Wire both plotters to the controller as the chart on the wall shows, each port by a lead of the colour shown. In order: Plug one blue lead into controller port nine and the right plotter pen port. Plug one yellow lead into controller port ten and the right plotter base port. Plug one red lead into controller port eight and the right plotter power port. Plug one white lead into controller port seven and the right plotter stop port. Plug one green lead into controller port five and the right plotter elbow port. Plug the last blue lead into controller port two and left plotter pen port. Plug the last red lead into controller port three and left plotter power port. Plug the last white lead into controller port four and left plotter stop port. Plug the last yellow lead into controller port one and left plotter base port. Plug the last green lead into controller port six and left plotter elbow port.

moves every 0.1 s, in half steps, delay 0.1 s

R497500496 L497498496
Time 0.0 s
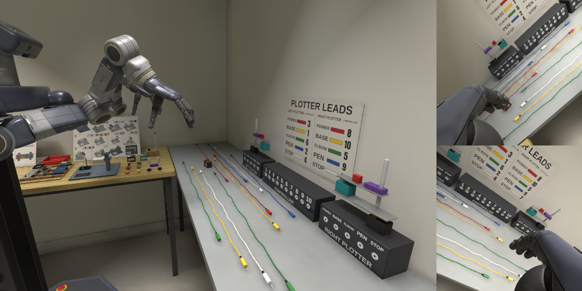C516 R462530416500600500598500517096t515488623i521606624m504606625r487607622l472604602e389521449 L413533514500600500402500483096t515512623i521394624m504394625r487393622l472396602e354529563

Lm500502500
Li498500500m500519499r500511501l500502501
Li496500500m500544485r500542494l502524507
Li495500500m501555462r502563467l506554496
R498498498 Lm502541456r503551448l507561468
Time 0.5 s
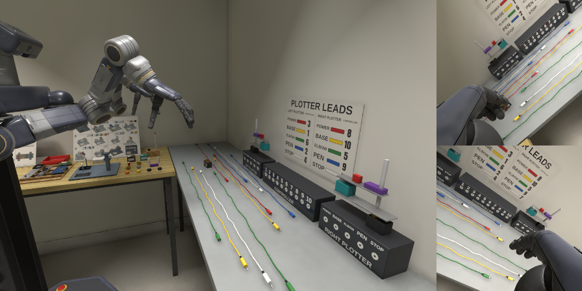C516 R462530416500600500598500517096t515488623i521606624m504606625r487607622l472604602e389522449 L413533514500600500402500483086t515512623i518395624m504428617r487422620l473411608e354529563

Li498500500r502524457l504537454
Lm501504487l502511463
Lm501501494l500500484
Lm500500495r500499495l501500495
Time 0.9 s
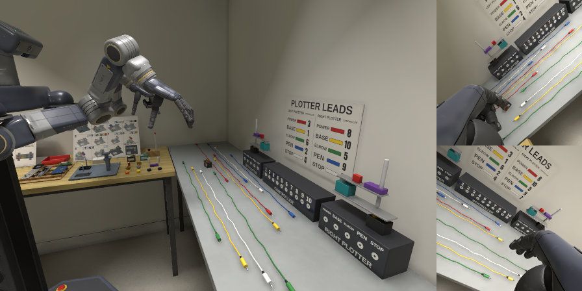C516 R462530416500600500598500517096t515488623i521606624m504606625r487607622l472604602e389521449 L413533514500600500402500483072t515512623i516395624m506456579r490461571l478461565e354529563

Rm500498500 Lr501500498
Ri498500500m500481499r500489501l500498501 Lr500500498
Ri496500500m500456485r500458494l502476507 Lr500500498
Ri495500500m502445462r502437467l506446496 Lr500500498
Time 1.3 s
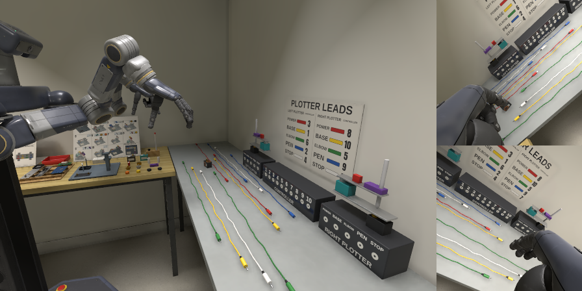C516 R462530416500600500598500517096t515488623i521606624m504601625r487604622l472604603e389521449 L413533514500600500402500483072t515512623i515394624m506456574r490461568l479461560e354529563

Rm502459456r503449447l507439468
Ri498500500m502482469r502476456l505461455 Lr500499499
Rl501489465
Rm500499494r500500496l500501484
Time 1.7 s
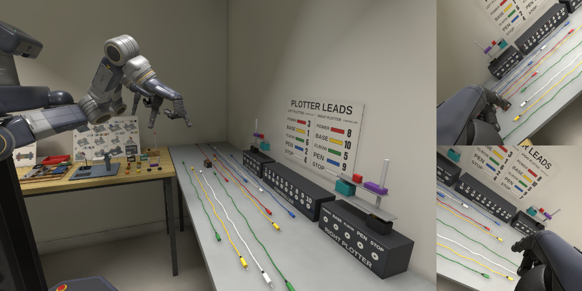C516 R462530416500600500598500517071t515488623i516604624m506544580r490539572l479538570e389521449 L413533514500600500402500483072t515512623i515394624m506456574r490460566l479461560e354529563

Rm500500495r500500498l500501494
Rr500501496l501500497 Le511508496
Le527524491
Rr500500498 Le534532487
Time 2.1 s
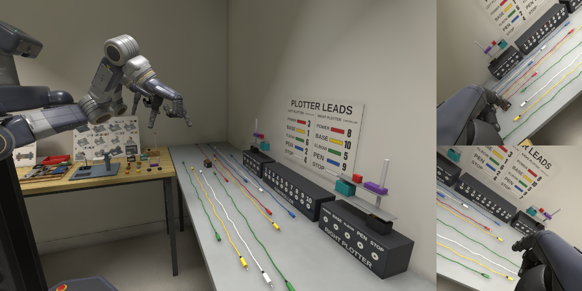C516 R462530416500600500598500517072t515488623i516605624m506544575r490539568l478539561e389521449 L413533514500600500402500483072t515512623i515394624m506456574r490460566l479461560e355529562

Rr500500499
hold
hold
hold
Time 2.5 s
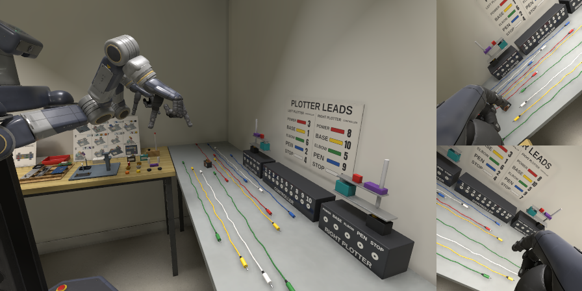C516 R462530416500600500598500517072t515488623i516605624m506544574r490540566l479539560e389521449 L413533514500600500402500483072t515512623i515394624m506456574r490460566l479461560e359533561

Re511512494
Re524528487
R499500496e529540484
Re527532482
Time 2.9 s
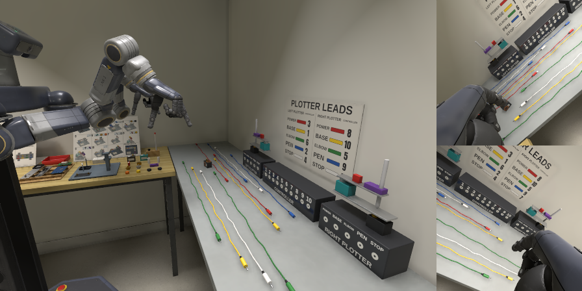C516 R462530416500600500598500518072t515488623i515605624m506544574r490540566l479539560e391525448 L413533514500600500402500483072t515512623i515394624m506456574r490460566l479461560e359533561

hold
L498498498
hold
hold
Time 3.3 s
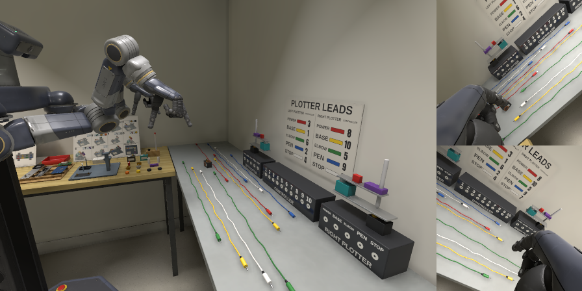C516 R462530416500600500598500517072t515488623i515605624m506544574r490540566l479539560e394529446 L413533514500600500402500483072t515512623i515394624m506456574r490460566l479461560e359533561

hold
hold
B504499501
B510496502
B516493502
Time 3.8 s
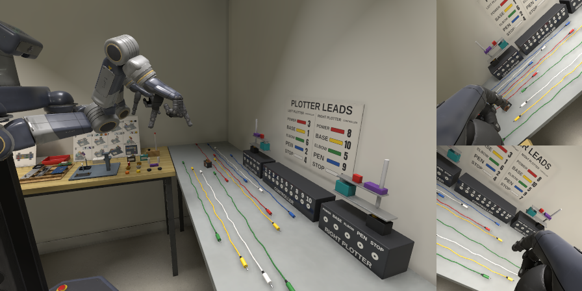C516 R463530416500600500598500518072t515488623i515605624m506544574r490540566l479539560e395529446 L413533515500600500402500482072t515512623i515394624m506456574r490460566l479461560e360533561

B522491503
B528489504
B533487506
B538485507
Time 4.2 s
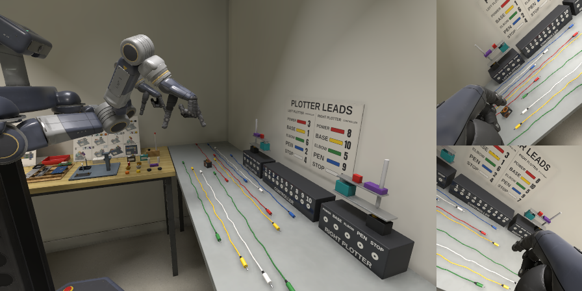C516 R475530415500600500598500519072t515488623i515605624m506544574r490540566l479539560e405529444 L425533513500600500402500481072t515512623i515394624m506456574r490460566l479461560e369533559

B543484507
R500500498 B547482507
B550481508
B552480508
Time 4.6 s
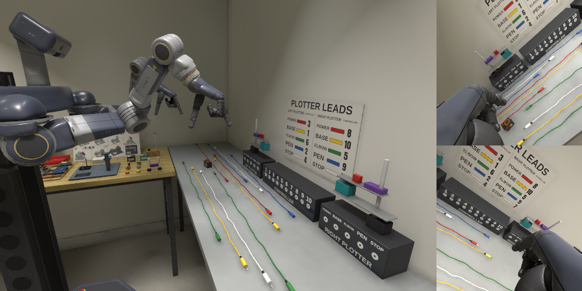C516 R497530415500600500598500521072t515488623i515605624m506544574r490540566l479539560e424529443 L443533512500600500402500479072t515512623i515394624m506456574r490460566l479461560e386533556

B554479509
B556478509
B557478509
B556478509
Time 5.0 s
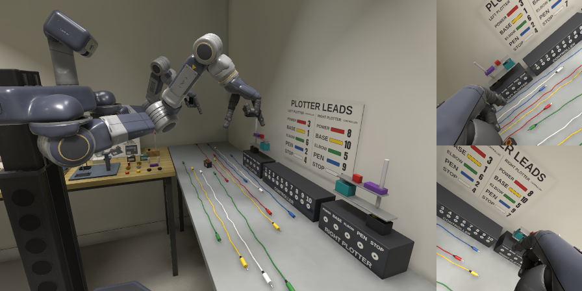C516 R523530415500600500597500524072t515488623i515605624m506544574r490540566l479539560e450529441 L467533510500600500403500476072t515512623i515394624m506456574r490460566l479461560e408533553

B555479509
B554479509
B552480508
B548481508
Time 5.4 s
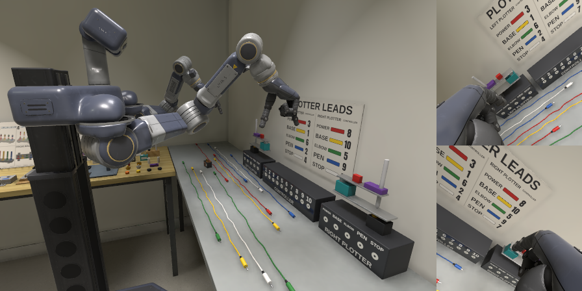C516 R547530416500600500597500526072t515488623i515605624m506544574r490540566l479539560e476529440 L489533510500600500403500474072t515512623i515394624m506456574r490460566l479461560e431533551

B545483507
B541484507
B536486506
B531488505
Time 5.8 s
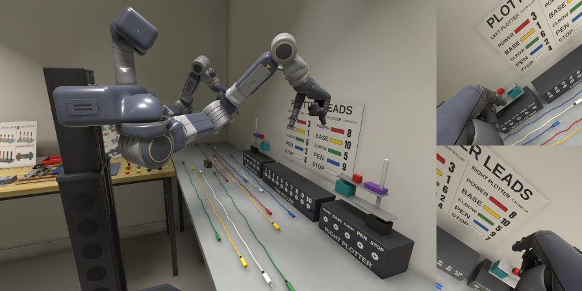C516 R571531418500600500596500529072t515488623i515605624m506544574r490540566l479539560e497529439 L510533509500600500404500472072t515512623i515394624m506456574r490460566l479461560e449533549

B526490504
B520492503
B514495502
B507497501
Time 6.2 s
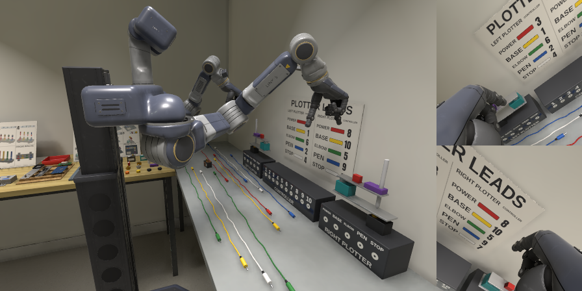C516 R582531418500600500596500530072t515488623i515605624m506544574r490540566l479539560e509529439 L521533509500600500404500470072t515512623i515394624m506456574r490460566l479461560e460533549

hold
hold
hold
hold
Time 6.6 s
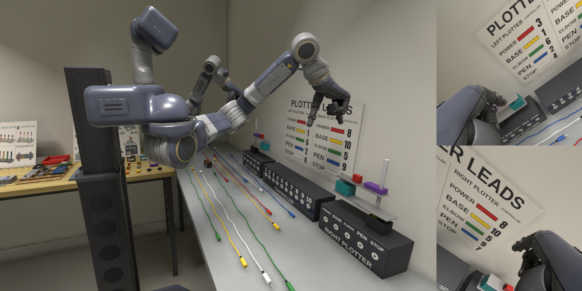C516 R582530418500600500595500530072t515488623i515605624m506544574r490540566l479539560e511529439 L521533509500600500404500470072t515512623i515394624m506456574r490460566l479461560e462533549

hold
hold
hold
hold
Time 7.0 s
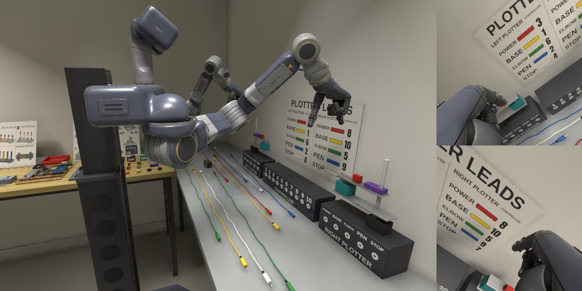C516 R583531418500600500595500530072t515488623i515605624m506544574r490540566l479539560e511529439 L522533509500600500404500470072t515512623i515394624m506456574r490460566l479461560e462533548

R487518494495492495500e484508511
R476540490488484492500e468522523
R471550489486480489500e466536523
R471550489483478487500e469548520
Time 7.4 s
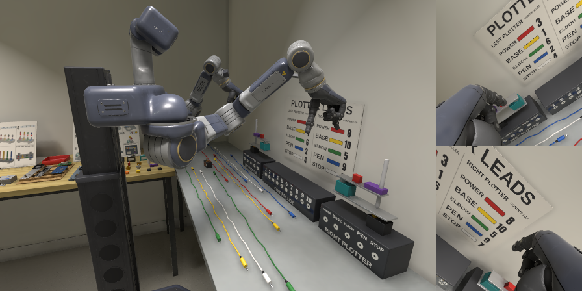C516 R580536417504600494593498537072t515488623i515605624m506544574r490540566l479539560e508531442 L522533509500600500404500470072t515512623i515394624m506456574r490460566l479461560e462533548

R473548489481476485500
R474544491481476485500
R476542490481476487500
R476542490481476487500
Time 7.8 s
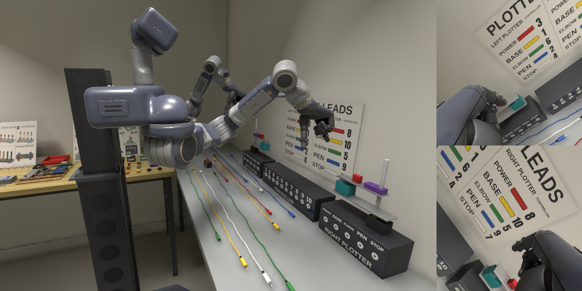C516 R575547415518597482584494554072t515488623i515605624m506544574r490540566l479539560e501543445 L522533509500600500404500470072t515512623i515394624m506456574r490460566l479461560e462533548

R476542490483476487500
R474542491483476487500
R474544491481476487500e467552496
R473544489481476485500e464554493
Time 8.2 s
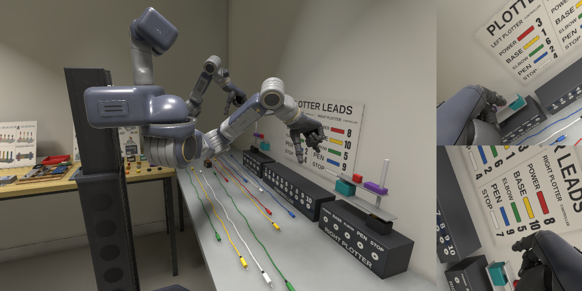C516 R570556413532591473572495570072t515488623i515605624m506544574r490540566l479539560e495555446 L522533509500600500404500470072t515512623i515394624m506456574r490460566l479461560e462533548

R471546489483476485500e463560489
R471548489484478489500e464562485
R476542490486484491500e466550482
R480534492491488494500
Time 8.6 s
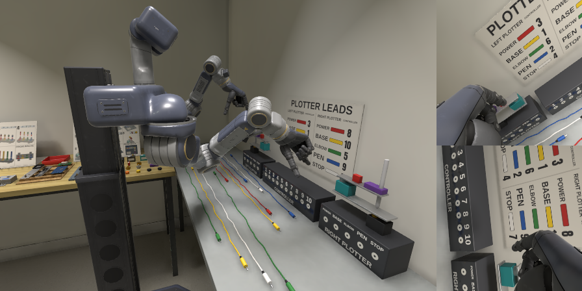C516 R565566411546583468558499582072t515488623i515605624m506544574r490540566l479539560e486568443 L521533509500600500404500470072t515512623i515394624m506456574r490460566l479461560e462533548

R489518494
R495504497500498500500
R499500496
hold
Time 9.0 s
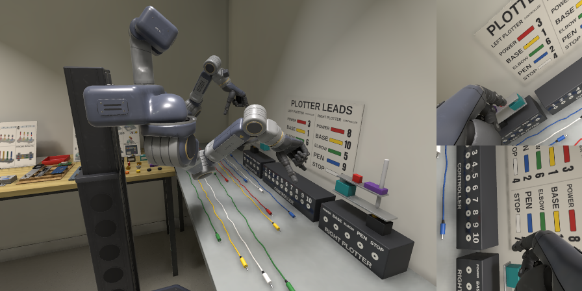C516 R563570411549581468554500584072t515488623i515605624m506544574r490540566l479539560e482573441 L522533509500600500404500470072t515512623i515394624m506456574r490460566l479461560e462533548

hold
hold
hold
R497500496
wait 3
R498498498
R500494498502502498500
R502488498506504497500e507502496
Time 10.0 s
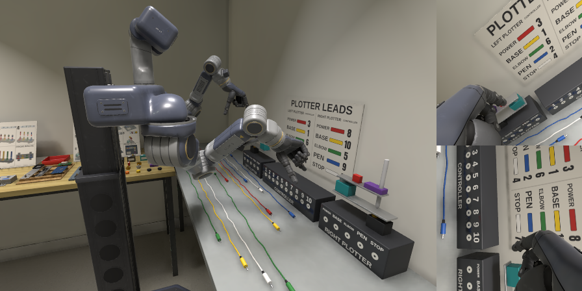C516 R563570410549581468554500584072t515488623i515605624m506544574r490540566l479539560e482573441 L522533509500600500404500470072t515512623i515394624m506456574r490460566l479461560e462533548

R504482499509504496500e515502495
R506474501513506495500e518502497
R508466500517510493500e521502494
R511460502519512492500e527504491
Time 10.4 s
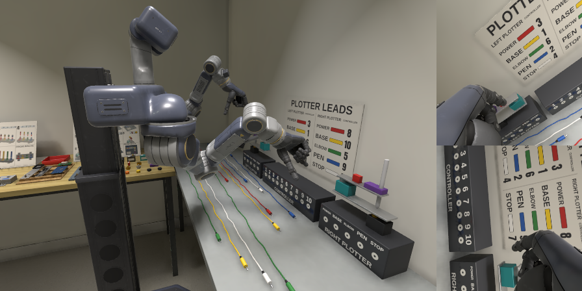C516 R564566411550582472557493582072t515488623i515605624m506544574r490540566l479539560e485574440 L522533509500600500404500470072t515512623i515394624m506456574r490460566l479461560e462533548

R511454502523512491500e530506488
R509448502526512489500e534506485
R507444505528512488500e537506482
R504440507531512490500e541506480
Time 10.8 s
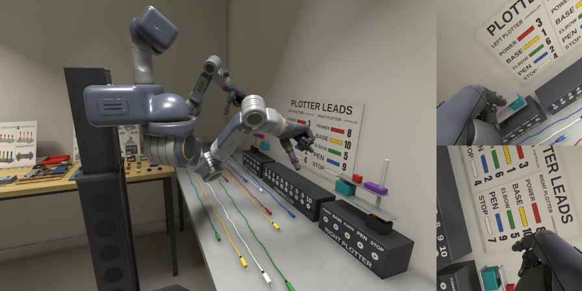C516 R567556412554582481564475573072t515488623i515605624m506544574r490540566l479539560e492574438 L522533509500600500404500470072t515512623i515394624m506456574r490460566l479461560e462533548

R502436508533510490500e544506475
R498434511533508490500e547508470
R494436513533508490500e548508466
R489438516535506491500e548508462
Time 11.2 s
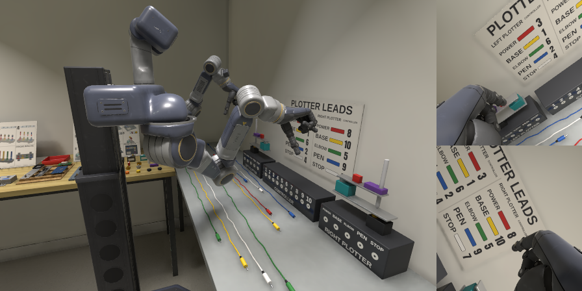C516 R567542416559581496566454559072t515488623i515605624m506544574r490540566l479539560e502575433 L522533509500600500404500470072t515512623i515394624m506456574r490460566l479461560e462533548

R485444519535504493500e548508456
R482450522534502495500e548508452
R476458525531500500500e549506450
R477468529529498504500e548504444
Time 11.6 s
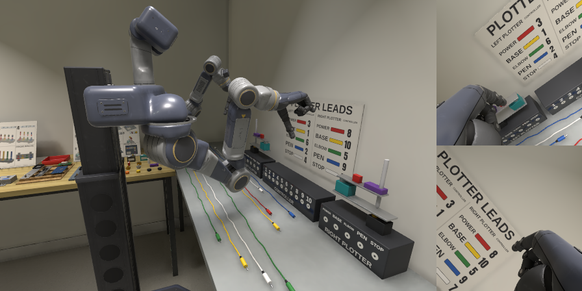C516 R565529421563576514566438543072t515488623i515606624m506544574r490540566l479539560e512577423 L522533509500600500404500470072t515512623i515394624m506456574r490460566l479461560e462533548

R483480530530496508500e545506438
R496492529529494515500e545506430
R511502526531494522500e543502420
R526510519533494532500e542500412
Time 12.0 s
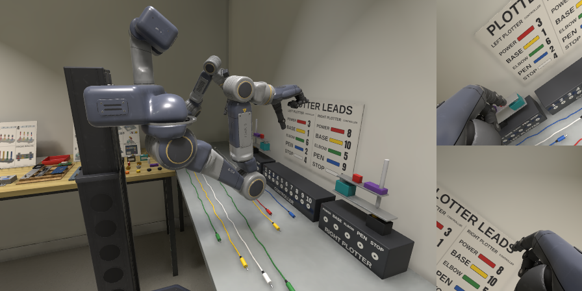C516 R561524429558575531569434530072t515488623i515606624m506544574r490540566l479539560e523578410 L521533509500600500404500470072t515512623i515394624m506456574r490460566l479461560e462533549

R535518512536494540500e535500408
R537524501538496548500e526500403
R535528489539500554500e519498400
R527526482534504550500e513496400
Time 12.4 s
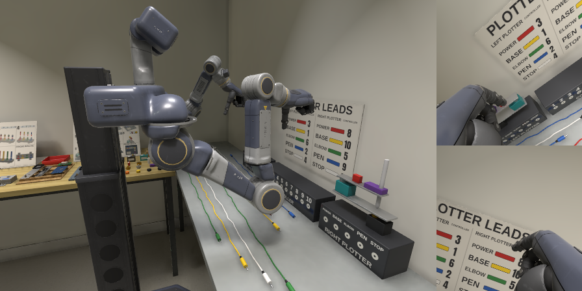C516 R568529434533578553586452518072t515488623i515606624m506544574r490540566l479539560e531578390 L522533509500600500404500470072t515512623i515394624m506456574r490460566l479461560e462533548

R515516483518502531500e511486400
R498504492492494502500e512470406
R484502501467486476500e512456418
R477506507454482462500e510450427
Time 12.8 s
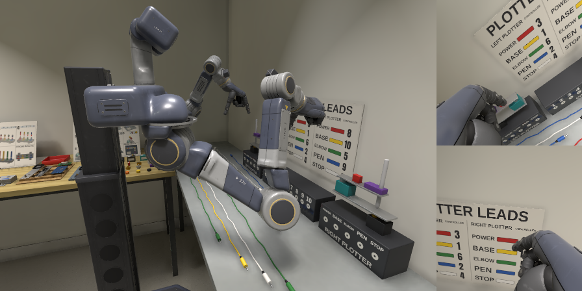C516 R571533431516578561595470513072t515488623i515606624m506544574r490540566l479539560e534574368 L522533509500600500404500470072t515512623i515394624m506456574r490460566l479461560e462533548

R479518506450480461500e505450434
R482530501448480465500e500450437
R485540495448480472500e496450440
R487546488451482477500e492452440
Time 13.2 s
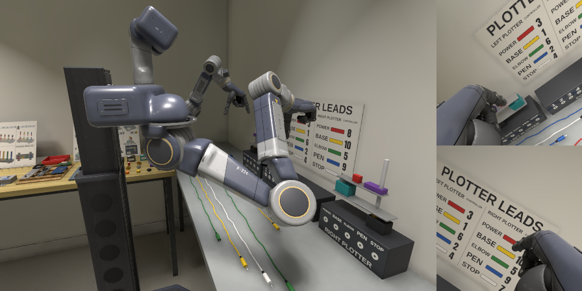C516 R567538431533589532580456541072t515488623i515606624m506544574r490540566l479539560e536562352 L522533509500600500404500470072t515512623i515394624m506456574r490460566l479461560e462533549

R490550482453482481500e487456445
R491554475454484485500e485458452
R490554471457486490500e484456458
R492554469460488494500e484458462
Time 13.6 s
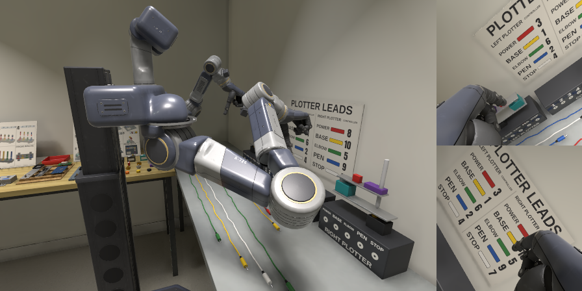C516 R566549427544590503566465566072t515488623i515606624m506544574r490540566l479539560e533552340 L522533509500600500404500470072t515512623i515394624m506456574r490460566l479461560e462533548

R492552467464488495500e482468463
R491546465469490498500e482468471
R493542467471492499500e485470474
R494536469476492501500e486478478
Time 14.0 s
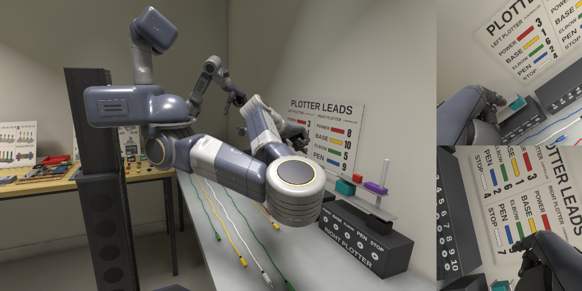C516 R564561419549586482559483579072t515488623i515605624m506544574r490540566l479539560e529543332 L522533509500600500404500470072t515512623i515394624m506456574r490460566l479461560e462533548

R492530471480494502500e486480482
R493524477484496501500e489482488
R495518483488498500500e494484491
R494512489494498501500
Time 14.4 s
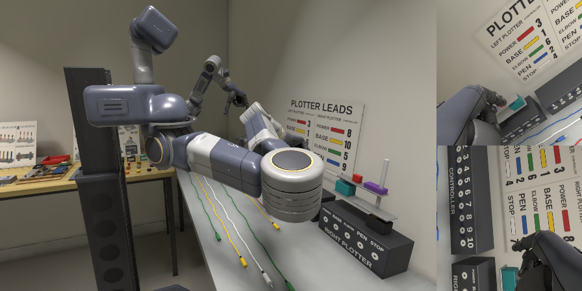C516 R564568412549582470555497583072t515488623i515606624m506544574r490540566l479539560e526539328 L522532509500600500404500470072t515512623i515394624m506456574r490460566l479461560e462533549

R496504493
R499500496498500500500
hold
hold
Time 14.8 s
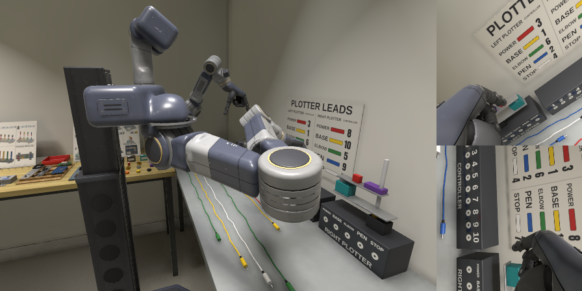C516 R563570410549581468554500584072t515488623i515605624m506544574r490540566l479539560e526538327 L522533509500600500404500470072t515512623i515394624m506456574r490460566l479461560e462533548

hold
hold
R499512504502494498500t500506502i500494502 L495516517504500501500t500494502i500506502e467498510
R502524510502486498500t500512501i500489501 L491536538511500502500t500488501i500511501e432492517
R503528514499482496500i500488501 L488548553517500503500i500512501e414486517
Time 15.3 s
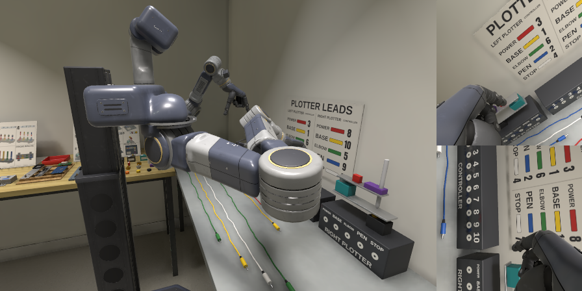C516 R563571411550581469553500585070t515489623i515604624m506544574r490540566l479539560e525539326 L522534511499600501404500470070t515511623i515396624m506456574r490460566l479461560e459533549

R503530514499480496500t500511499i500489496 L486556562520500506500t500489499i500511496e407478512
R505530513499478496500t500509495i500488489 L485562568524500506500t500491495i500512489e415484504
R504530511501478496500t500511489i500487483 L485564570525500505500t500489489i500513483e439512502
R504528509501478496500t501511484i501489487 L488566572528500507500t501489484i501511487e455524501
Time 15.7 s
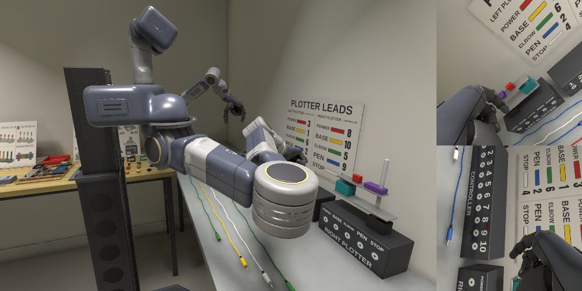C516 R565578414556579477539499592046t515504623i516586621m506544574r490540566l479539560e523544324 L519547525495599516405500470046t515496623i516414621m506456574r490460566l479461560e440530552

R504526509499478496500t501510487i501490493 L488566572528500507500t501490487i501510493
R502524512499478496500t501512492i501490498 L486566572528500507500t501488492i501510498
R502524510501478496500t500510497i501488499 L486566572528500507500t501490497i501508499e465546497
R504524509501478496500t501511499i502488500 L485564570525500505500t501489499i501505500e464546495
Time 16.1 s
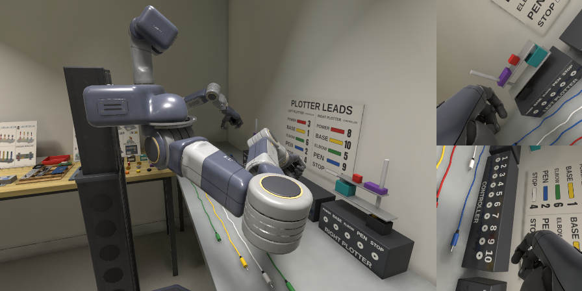C516 R566584417562577486523499597024t517518607i517572608m506544574r490540566l479539560e519548322 L516562542489593536404501470024t517482607i517428608m506456574r490460566l479461560e430536552

R504522509499478496500i501495500e493496493 L485564570524500506500t500496500i500501500e464536491
R504522511499478496500t501505500i501495500e495490495 L486564572521500504500t499503499i500503499m500500499r500500499l500500499e464532491
R504524511501478496500t500506500e497490496 L486566572519500502500t499503500i500503500m501500500r500501500e465536487
R504524511501480496500t500498500i500498499e500488498 L488566574515500503500t500499500r500500501e469532490
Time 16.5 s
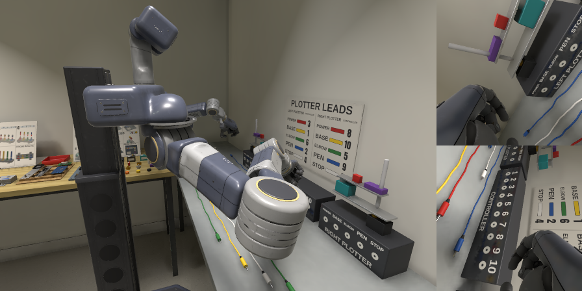C516 R567589420566575497506499600009t518529607i518562608m506544574r490540566l479539560e517548320 L513576559485584552404501471014t517474606i517433608m506457574r490460566l479461560e422545550

R504524511500480498500t500500498i501495498m500500499r500501498l500500498e506482501 L490564575513502502500m500500501r500500501
R505524513500478498500t500502500i499500500m500500501r500501500l500500499 L497556580510502500500t501496500
R507524515499478496500m500500501 L508544584508500500500t500498499i500503499r500500499
R507526515499478496500t500504501i499502501m500500501r500500501l500500501 L523530587506500499500t501495498i501506497m500500497r500500497l500500498
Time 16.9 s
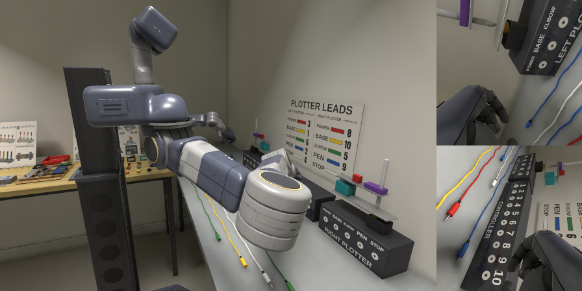C516 R569594423567574507492499600006t517530606i519558607m506544574r490540565l479539559e518544320 L511589574484579560404502472013t517474607i517435608m506457574r490460566l479461559e416551547

R507528517501478496500t500501499i500497499m500500499r500500499l501500500 L534520589504500499500t500500499i500501500m500499500r500500499l500500501e534502510
R508532519501478496500t500501500i500500501m500500499r500499500 L536520589504500499500t500500501i499498501m500500501r500500501l500500501e545498512
R512532520500480498500i500501500 L531528584e542504508
R514528520500490498500m500500501r500500501l500500501 L520540573t500500501i500498500e537514503
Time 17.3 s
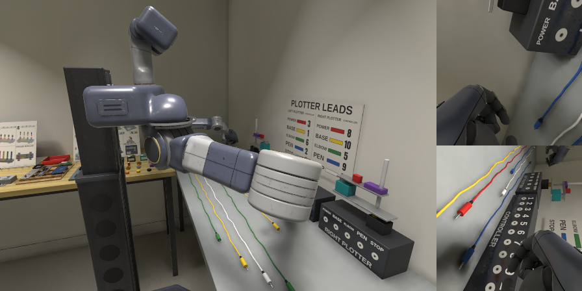C516 R571602428567571519473499596002t517534606i518558607m506543574r490540565l479539559e524535325 L517597597483576563404502472009t517471605i518437607m506456574r490460565l479461559e423553549

R512526520 L510548561e528520499
R505524517 L505542544502502498500e522518498
R504518511 L502532530e516518497
R501510506 L501518514e510512498
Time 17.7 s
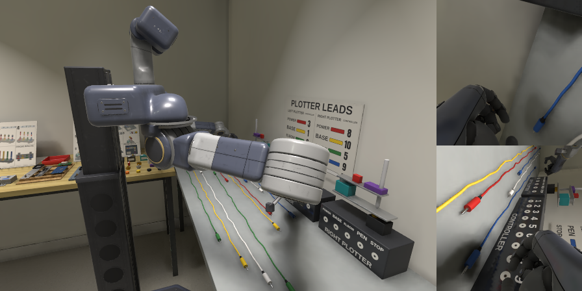C516 R574608433567571522469500595002t517534607i518560608m506543575r490540566l479539560e529536331 L520607611483575563404502472010t517471606i518435607m506457575r490460566l479461560e429556549

Le506502501
hold
L498496498
hold
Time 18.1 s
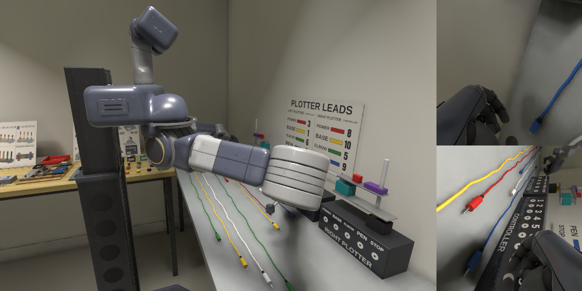C516 R574609434567571522469500595002t517534607i518560608m506543575r490540566l479539560e529538331 L520610614484575564404503472010t517471606i518435607m506457575r490460566l479461560e430557549

hold
hold
L498496498
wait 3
R487496486502510500500t500495501i499505500
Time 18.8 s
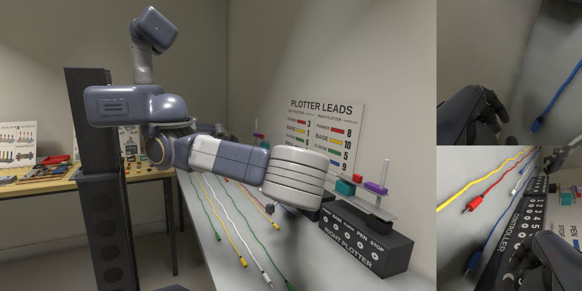C516 R574609434567571522469500595002t517534607i518560608m506543575r490540566l479539560e529538331 L520609614484575564404503472010t517471606i518435607m506457575r490460566l479461560e430557549

R480488471504524499500
R482480463504534499500t500496500
R483480465502536500500t500498499i500501500
R484484469502536500500
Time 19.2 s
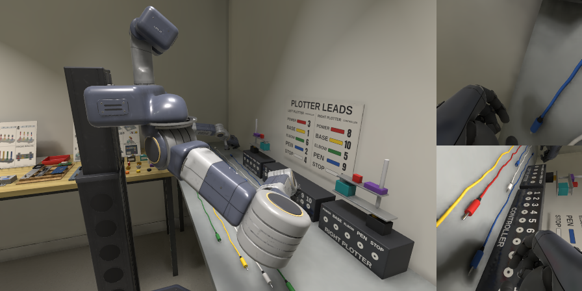C516 R571607429570571513484498599009t517530607i518565608m506543575r490540567l479539560e518559324 L520609613484575564404503472010t517471606i518435607m506457575r490460566l479461560e430557549

R484486472504536497500
R485486474504536497500
R485486474504536499500
R484486472504536499500
